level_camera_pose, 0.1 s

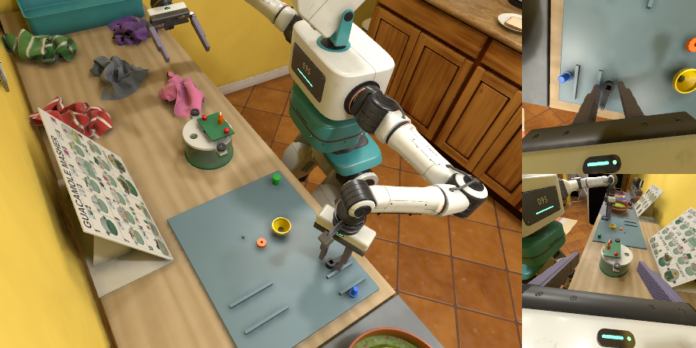R -199 651 1073, 49 43 -76, -84 0 -54, 128. L 229 853 464, 0 100 0, -81 0 59, 40. Base. Camera 893, 4 75 66, 100 -6 0
R450663518549543424416500446128 L557713366500600500419500559040 B500500500

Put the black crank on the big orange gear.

L558715366500600500420500560000
